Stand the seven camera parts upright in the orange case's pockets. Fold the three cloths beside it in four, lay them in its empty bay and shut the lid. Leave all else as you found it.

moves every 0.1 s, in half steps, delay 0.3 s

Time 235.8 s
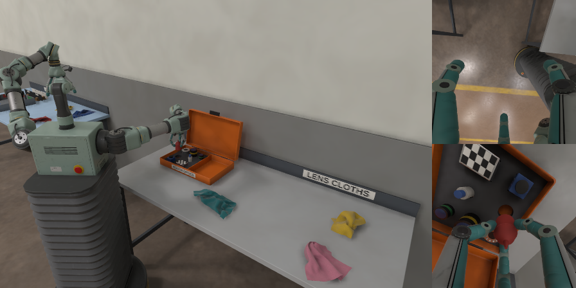C527 R442722689500600500421500562036t500477646i524514646m477513646e455654620 L270625679500600500600500497142t500582647i571459647m429459647e239593621

R498522496
hold
hold
hold
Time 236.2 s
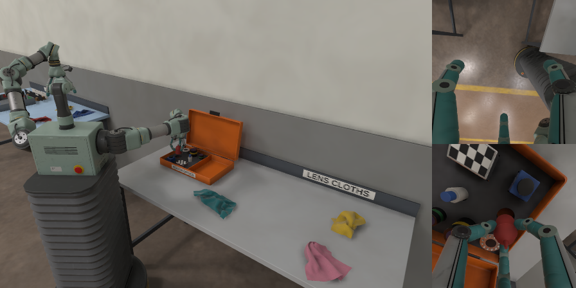C527 R442729689500600500422500562036t500477646i524514646m477513646e454657620 L270625679500600500600500497142t500582647i571459647m429459647e239593621

hold
R497500498
R497502495
R495504493501498498500
R496506492
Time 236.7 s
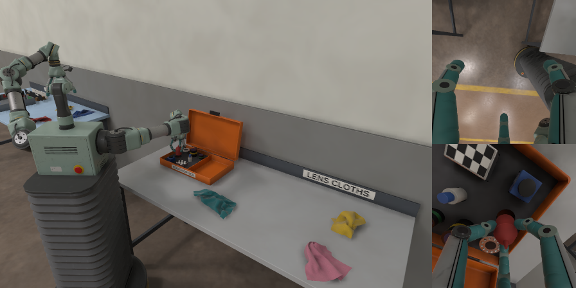C527 R442729689500600500422500562036t500477646i524514646m477513646e454658620 L270625679500600500600500497142t500582647i571459647m429459647e239593621

R498508493
R497512495
R498514496
R497516498
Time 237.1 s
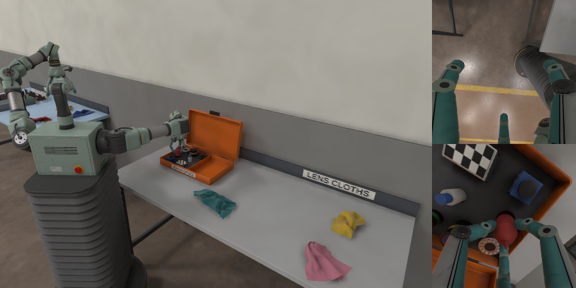C527 R442730688500600500421500562036t500477646i524514646m477513646e455658620 L270625679500600500600500497142t500582647i571459647m429459647e239593621

R497516498
R497516498
R497516498
R500516497
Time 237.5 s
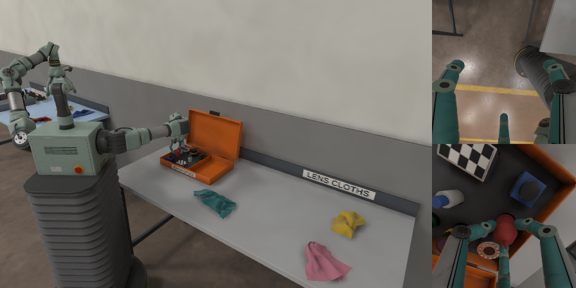C527 R441733688501600500421500561036t500477646i524514646m477513646e455660620 L270625679500600500600500497142t500582647i571459647m429459647e239593621

R498516499
R498514499502500501500
hold
hold
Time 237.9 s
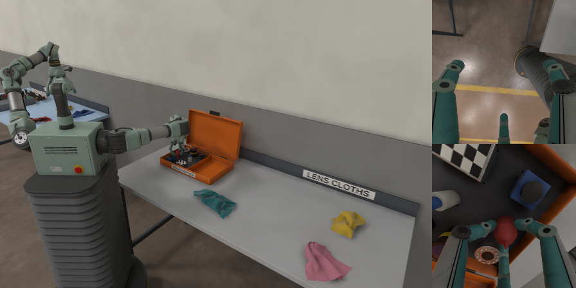C527 R441737688501600500421500561036t500477646i524514646m477513646e454662620 L270625679500600500600500497142t500582647i571459647m429459647e239593621

R500500497
hold
hold
Rt500509497i487493495m512494495
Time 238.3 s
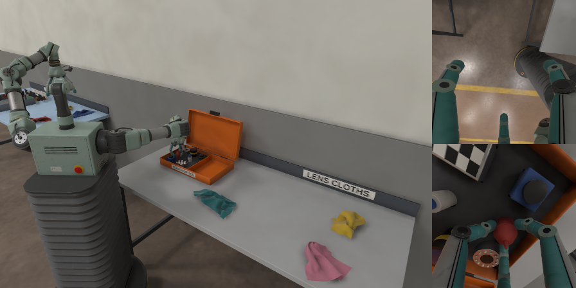C527 R441738688500600501421499561036t500477646i524514646m477513646e454662620 L270625679500600500600500497142t500582647i571459647m429459647e239593621

Rt500503499i495497499m504498499
Rt500499500i501500500m499500500
Rt500498500i502501500m498501500
Rt500497500i503502500m497502500
Rt500496500i503502500m497502500
Rt500492500i505503500m495503500
Ri503501500m497502500
Ri501500500
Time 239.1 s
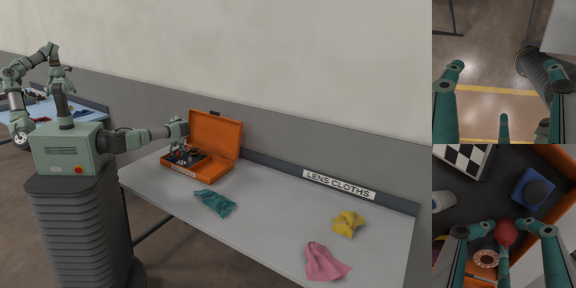C527 R441738688500600501421500561041t500474647i526516646m475514647e454663620 L270625679500600500600500497142t500582647i571459647m429459647e239593621

hold
hold
hold
R497494498 L498500496500496500500
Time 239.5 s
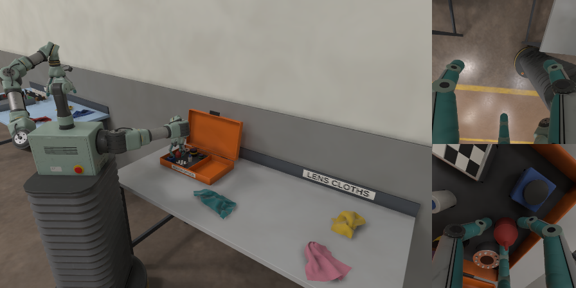C527 R441738688500600501421500561052t500466647i530517647m471517647e454663620 L270625679500600500600500497142t500582647i571459647m429459647e239593621

R497490498 L501504496500492500500
R498482496 L502512494500484500500
R500476497 L505518494500476500500
R500468497 L506526492500466500500
R497464498 L509532489500460500500
R497458498 L510536488501454498500
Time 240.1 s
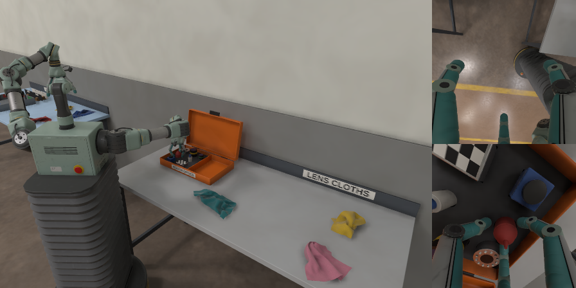C527 R441737688500600501421500561052t500466647i530517647m471517647e455662620 L271626679500600500600500502142t500582647i571459647m429459647e238593621

R497456498 L512536489501452498500
R497456498 L512536489501450498500
R497456498 L512536489500450500500
R495456496 L512538489500450500500
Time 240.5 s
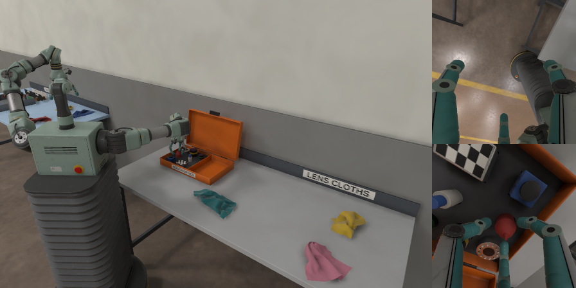C527 R441732688500600501421500561052t500466647i530517647m471517647e455659619 L272631678500600500597500523142t500582647i571459647m429459647e234597623

R493456497t500496500i503502500m496502500 L512538489500450500500
R487458494500498500500t500487500i511506500m489506500 L512538489500450500500
R481462492500494500500t500480500i518510500m482510500 L512538489500450500500
R472464488498488499500t500475500i522513500m478513500e494476508 L512538489500450500500
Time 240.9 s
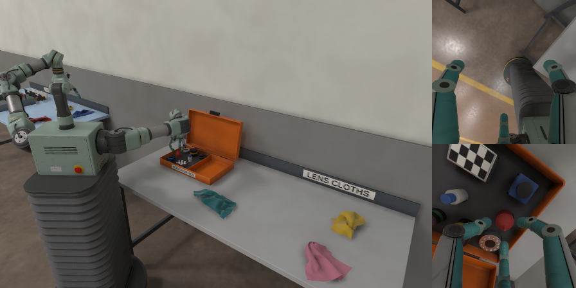C527 R441726688500600501421499561052t500466647i530517647m471517647e456656619 L275637676500600500588500548142t500582647i571459647m429459647e231601625

R463466486498484499500 L512538489501450498500
R453466483500480500500 L513536490501450498500
R442466479500478500500 L512536489500450500500e491538524
R435468476500476500500 L512536489500450500500e494536523
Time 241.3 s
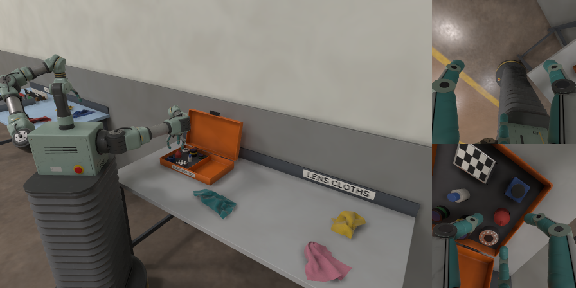C527 R438720687500600500419500558097t500443647i548528647m452528647e456652619 L277643675500600500571500570142t500582647i571459647m429459647e229606627

R432468476500474500500i501500500 L512538489500450500500
R430468475500474500500 L512538489500450500500
R430468475500474500500 L513538490500450500500t500496500i496502500m504502500
R430466475500474500500 L513538490501450498500t500488500i489506500m511506500
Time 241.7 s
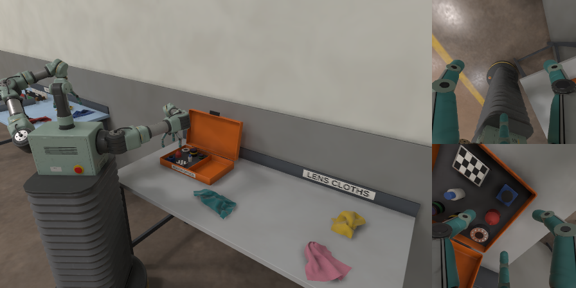C527 R430715684500600501412500548110t500437647i554532647m446532647e456649619 L279649674500600500550500586142t500582647i571459647m429459647e227611629

R430468475500474500500 L513538490500450497500t500488500i490506500m510506500
R430468475499474502500 L512538489500450497500t500490500i491506500m509506500
R430468475499474502500 L512536489500450500500t500494500i497502500m503502500
R430468475499474502500 L512538489500450500500t500495500i496502500m504502500
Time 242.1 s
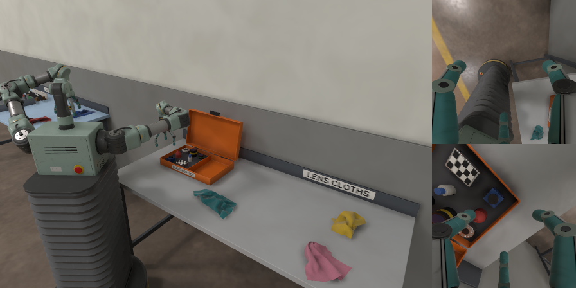C527 R419711681500600501407500536110t500437647i555531647m446532647e454647620 L281656673500600500525500597132t500574647i564463647m436463647e226616632

R430468475500474500500 L513536490500450500500t500496500i496502500m504502500
R430468475500474500500 L513538490500450500500t500501500
R430468475500474500500 L513538490500450500500t500499500
R430468475498474499500 L513538490500450500500t500501500i498501500m502501500
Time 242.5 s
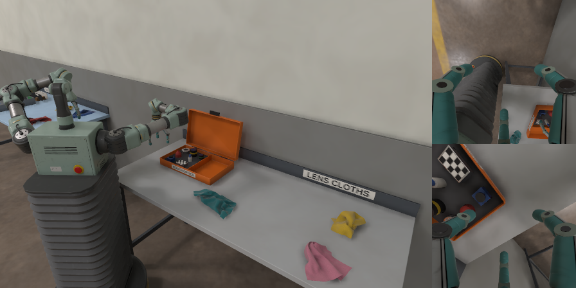C527 R408706677500600500402500522110t500437647i555531647m446532647e452644622 L283662671500600500498500600116t500565647i558467647m442467647e226621634

R432468476498474499500 L513538490500450500500t500492501i489506501m511506501
R432468476500474500500 L513536490500450500500t500499500i498501500m502501500
R432468476500474500500 L513536490500452500500t500492500i490506500m510506500
R430468475500474500500 L514536488500452500500t500502499i505497499m495497499
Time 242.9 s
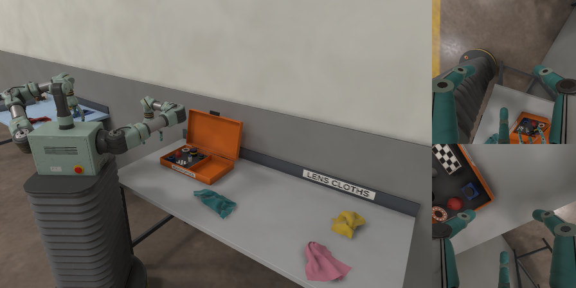C527 R398702674500600500400500508110t500437647i555531647m446532647e448641626 L285668670500600500472500596111t500565647i554469647m446469647e226626636

R430468475500474500500 L514536488501450498500
R432470473500474500500 L513538487501450498500
R433470475499474502500 L512538489501450498500
R435470476499476502500 L512538489500450500500
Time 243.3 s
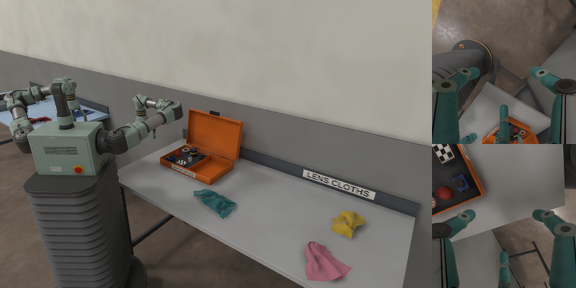C527 R387697670501600500400501494110t500437647i555531647m446532647e443638630 L287674669500600500448500585100t500560647i549471647m451472647e226631639

R441472478499478502500 L513538490500450500500
R447476480500480500500 L514536488500450500500
R455478482500482500500 L513536490500452500500
R463482486500486500500 L513532490498456499500
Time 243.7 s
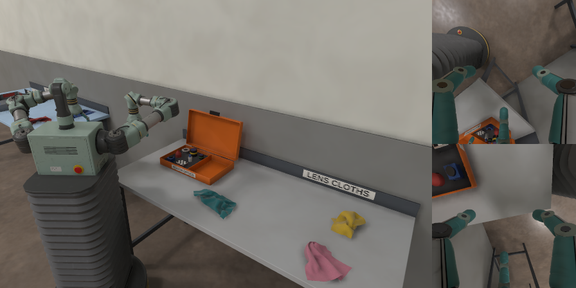C527 R377693667500600500402500481110t500437647i555531647m446532647e437635633 L289680668500600501427500568109t500563647i554469646m446469646e226637640

R472484488500488500500 L512528492500462500500
R479488491 L509520492500472500500
R485490493500494500500 L507514495500480500500
R491494495 L504506495
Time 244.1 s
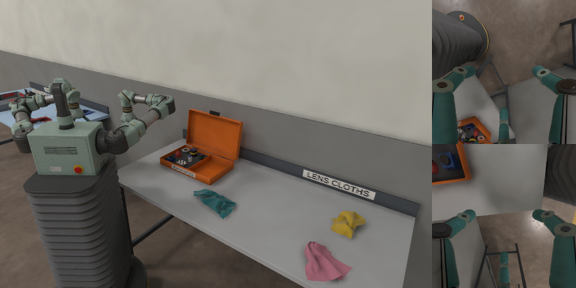C527 R370690665500600500404500472110t500437647i555531647m446532647e434633635 L291686667500600500413500550109t500563647i554469646m446469646e227641642

hold
hold
hold
hold
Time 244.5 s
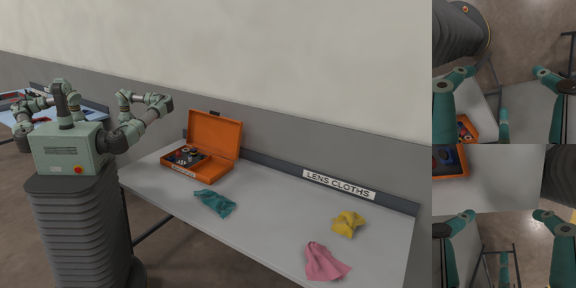C527 R367689664500600500405500469110t500437647i555531647m446532647e431632637 L292689666500600500407500537109t500563647i554469646m446469646e228644643

hold
hold
R502498497 L501496496
hold
hold
R501498496
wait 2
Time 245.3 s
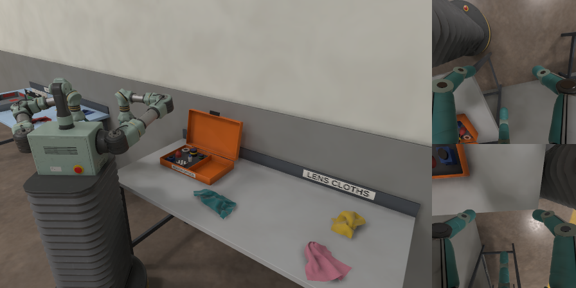C527 R367689664500600500405500468110t500437647i555531647m446532647e432632637 L292689666500600500407500537109t500563647i554469646m446469646e228644643

hold
B499498497
B495493488
B490487474
B485480461
B481473449
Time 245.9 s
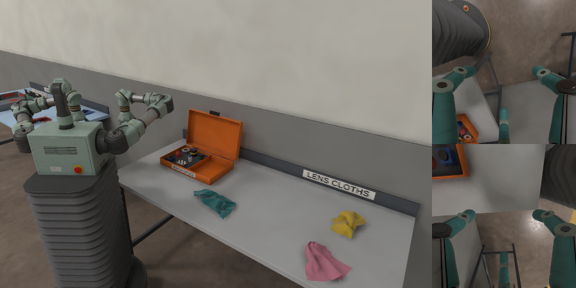C527 R369689663501600499405501470110t500437647i555531647m446532647e434632634 L294689666500600500408500538109t500563647i554469646m446469646e230644643

B477468439
B473464431
R500498497 B471462426
B470461424
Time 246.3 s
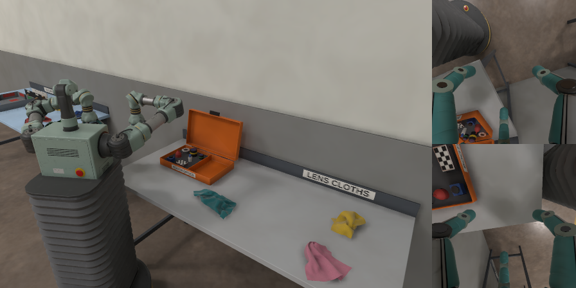C527 R395689647500600500401500484110t500437647i555531647m446532647e455632610 L322689661500600500414500551109t500563647i554469646m446469646e254644648

B469461423
B470462426
B473464431
B476468438
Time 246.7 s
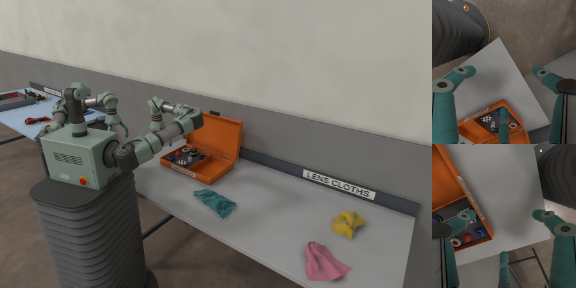C527 R430689616500600500400500506110t500437647i555531647m446532647e479632567 L361689646500600500427500569109t500563647i554469646m446469646e292644649

B480473448
B485479460
B490486473
B495493486
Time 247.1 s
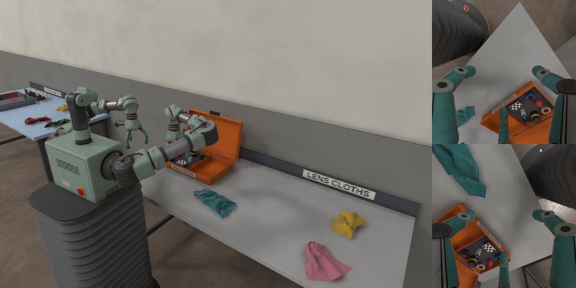C527 R453689585500600500403500524110t500437647i555531647m446532647e492632528 L391688627500600500441499581109t500563647i554469646m446469646e323644643

B499495496
B502489501
B503480501
B504470501
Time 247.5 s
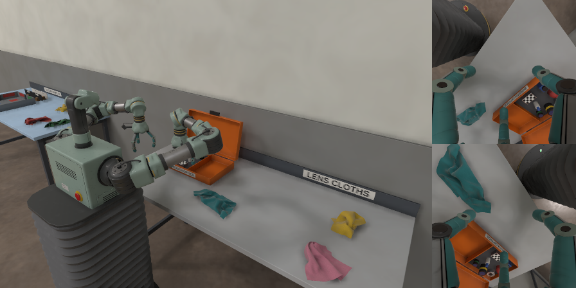C527 R458689576500600500404500529110t500437647i555531647m446532647e495632517 L398689621500600500446500584109t500563647i554469646m446469646e332644640

B505460501
B506452501
B507446500
L497498500 B507441501
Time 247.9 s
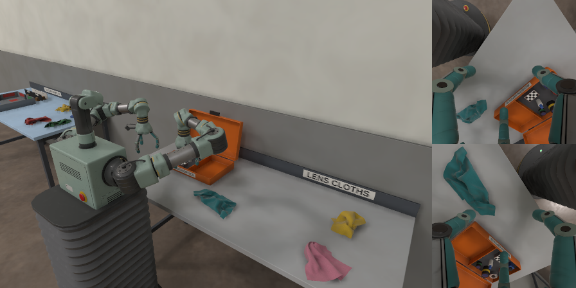C527 R468689571500600499404501529110t500437647i555531647m446532647e506632510 L408689616500600500446500584109t500563647i554469646m446469646e343644634

B508437501
B508434501
B508433501
B508434501
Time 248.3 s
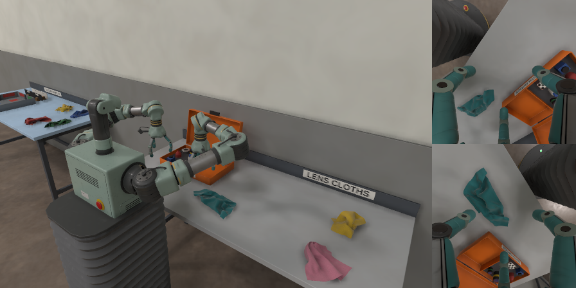C527 R490689558500600499404500529110t500437647i555531647m446532647e527632499 L429689603500600500445500584109t500563647i554469646m446469646e363644621

B508437501
B508441501
B507446501
B506453500
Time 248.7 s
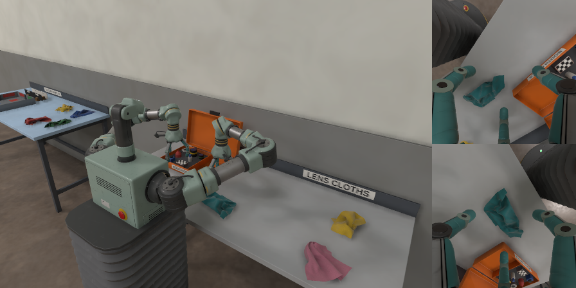C527 R514689544500600500404500528110t500437647i555531647m446532647e551632485 L454688589500600500445500584109t500563647i554469646m446469646e387644607

B505461500
B504470500
B502479500
B501489500
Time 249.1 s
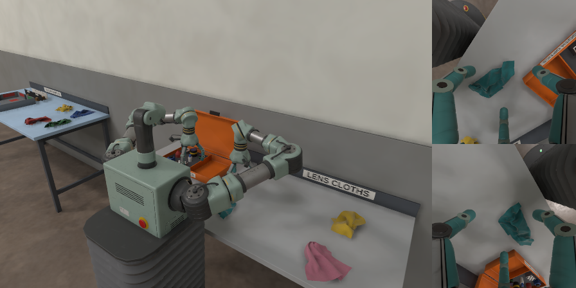C527 R533689534500600500404500528110t500437647i555531647m446532647e569632475 L472689579500600500445500583109t500563647i554469646m446469646e405644597

hold
hold
hold
hold
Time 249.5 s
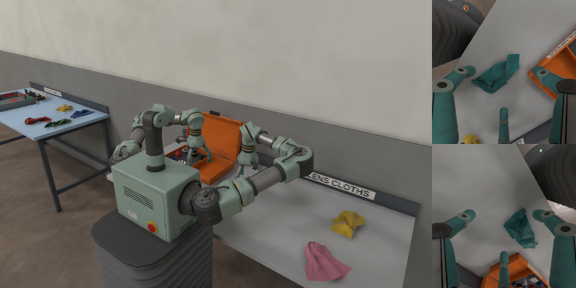C527 R538689531500600500404500528110t500437647i555531647m446532647e574632473 L477688576500600500445500583109t500563647i554469646m446469646e410644594

hold
R501500496t500505500i496498500m504498500 L505500497500504500500t500492500i495503500m505503500
R495502496t500512500i490494500m510494500 L506504499500508500500t500485500i489506500m511506500
R491508498i490494500 L512512502502516501500i489506500m511506500
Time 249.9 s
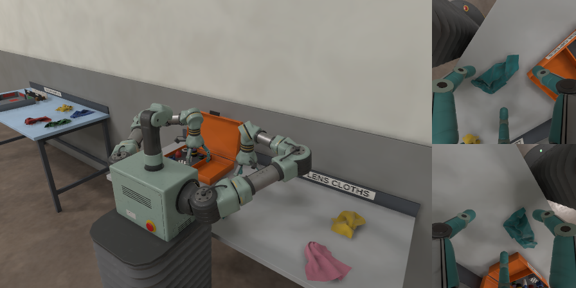C527 R537689532500600499404500528110t500437647i555531647m446532647e574632472 L476689576500600500445500583109t500563647i554469646m446469646e410644594

R486514499498502499500t500508500i490494500m510494500 L517518504502524501500t500493500i489506500m511506500
R483522499t500504500i490494500m510494500 L526526506502534501500i490506500m510506500
R478528498497504500500t500503500i490494500m510494500 L531532507503542502500t500499500i490506500m510506500
R474536497t500505500i490494500m510494500 L536536506503548502500t500495500i490506500m510506500
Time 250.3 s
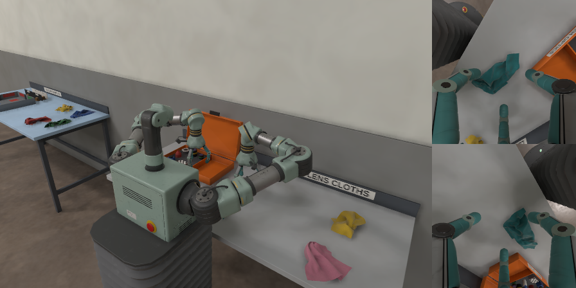C527 R536690532500600499404500529087t500449647i545526647m455526647e574633473 L478690577500600500451499587083t500549647i543475646m457475646e412644594

R470542496497504500500t500510500i489494500m510494500 L538538507503550502500t500489500i490506500m510506500
R465548495496504499500t500512500i489494500m511494500 L538540507503550502500t500488500i490506500m510506500
R461554494496506499500t500512500i489494500m511494500 L538540507503552502500t500488500i490506500m510506500
R458558495496506499500t500512500i494496500m506496500 L538540507503552502500t500488500i496503500m504503500
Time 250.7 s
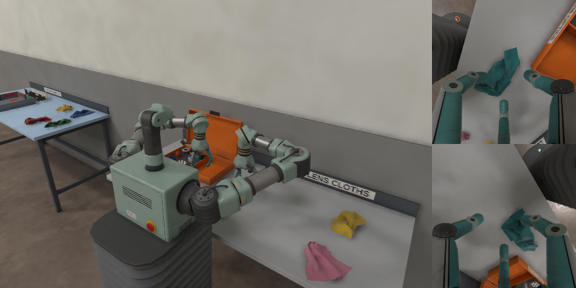C527 R533694532500600498405501530069t500453647i535520647m465520647e574635475 L483695578498600502469498595066t500546647i533481647m467481647e415645594

R457560496496506499500t500512500i495497500m505497500 L539538508503552502500t500488500i496503500m504503500
R457560496496506499500t500502499i497498499m503498499 L539538508503550502500t500497499i496503499m504503499
R457560496496506499500t500505498i490495497m510494497 L539538508502550501500t500491496i484509494m516509494
R458560495496506499500t500501499i498499499m502499499 L538540507503550502500t500496499i496502499m504502499
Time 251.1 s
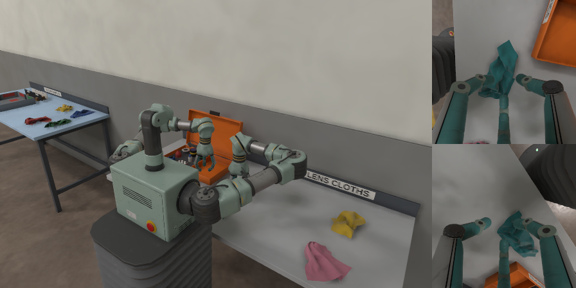C527 R527704531501600495406502533041t500470647i524513647m476514647e572642481 L490702580497600504500496600040t500528647i524486647m476486647e423647593

R457560496496506499500t500507499i494497498m506497498 L538540507503552502500t500489497i490505496m510505496
R458560495496506499500t500510498i491495496m509495496 L538538507504552501500t500504502i505497503m495497503
R460558496497506500500t500502501i503501501m498501501 L538538507503550502500t500503502i506496503m494496503
R465552495497506500500t500501500i499499500m501499500 L538538507503550502500m493496503
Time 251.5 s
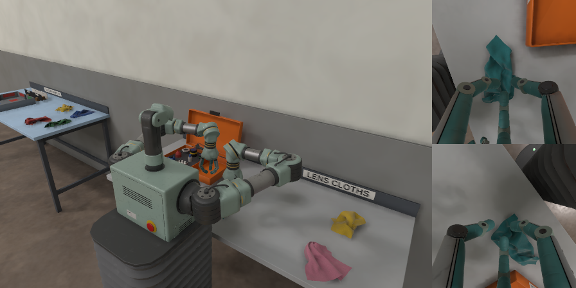C527 R520714531501600493407504536030t500474645i518511645m482511645e570649487 L496709581497600505528496596021t500521645i515492644m485492644e429648592

R471546498497504500500t500496502i507504503m493504503 L538538507503550502500
R477540497t500498501 L538538507502550501500
R481536498498502499500 L538538507502552501500
R487532497 L538540507502552501500
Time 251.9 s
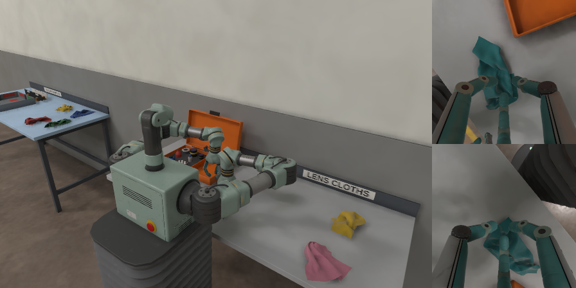C527 R515723530501600491408505539024t500478645i517509645m484509645e567655491 L502715583497600508553495585031t500524647i520488647m480488646e434650590

R491530498 L536540506504550501500
R494530498 L532536505504546501500
R495530496 L525534504504542501500
R497530498 L520536503502532501500
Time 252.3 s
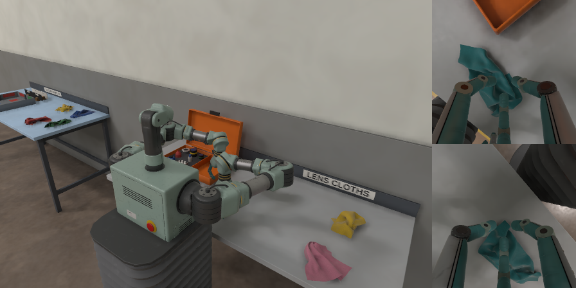C527 R513729530501599490408505540031t500476646i520512646m480512646e566660493 L508722584498600509574495567032t500524647i521488647m480488647e440653588

R498530499 L516542502502520501500
R498528499 L512550502
R498524499 L504554501
R498518499 L501550498
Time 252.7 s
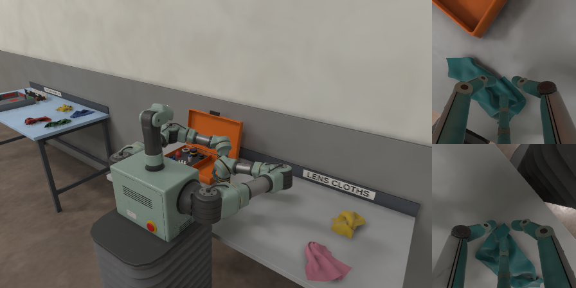C527 R512733530501599490408505540031t500476646i520512646m480512646e566662493 L512727585499599510585495553032t500524647i521488647m480488647e443655587

R497512498 L498540499
R497506498 L498524499
hold
hold
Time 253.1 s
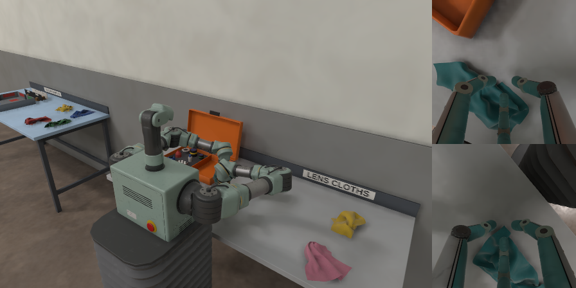C527 R512737530501599490408505540031t500476646i520512646m480512646e565666493 L513736586499599511586495550032t500524647i521488647m480488647e445661586

hold
hold
R500504497 L498504499
R500510497 L497510498
R500516497 L497516498
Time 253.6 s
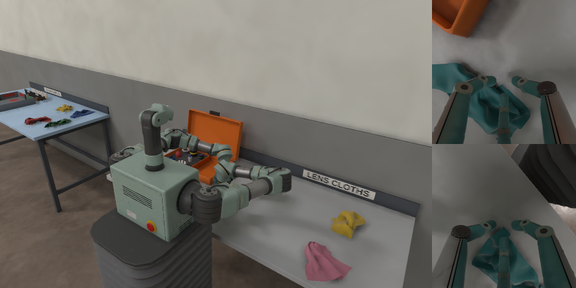C527 R512738530501599490408505540031t500476646i520512646m480512646e565666494 L513738586499599511586495550032t500524647i521488647m480488647e445662586

R498520499 L498520496498500499500
R498522499 L500522497
R498524499 L500522497
R500522497 L498522499
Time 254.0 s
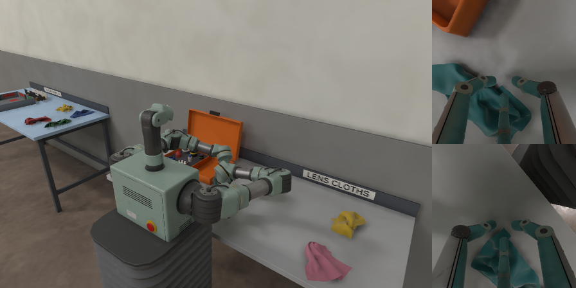C527 R512740530501599490408505540031t500476646i520512646m480512646e565667493 L513740586499599511586495550032t500524647i521488647m480488647e445663586

R500518497 L498518499
L498512499
hold
hold
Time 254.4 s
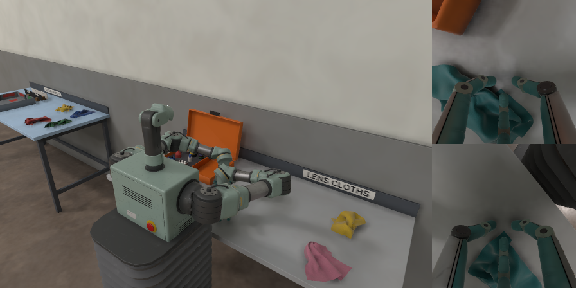C527 R512744530501599490408505540031t500476646i520512646m480512646e565670493 L513744585500600510586495550032t500524647i521488647m480488647e445666585

R498500499 Lm499499501
Lm498499501
Rm499501500
Rm498501501
R502500497 L503500502
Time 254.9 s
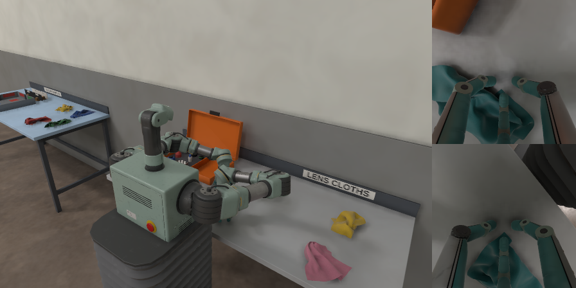C527 R512745530501599490408505540031t500476646i520512646m480511646e565671493 L513745585500600510586495550031t500524647i521488647m480488646e445667585

R508500493 L507500508
R515500491 L511500512m497499502
R519500489 L517500514
R520500491 L519500515
R522500489m497501501 L520502516
R523500490m497501502 L519502518m497500501
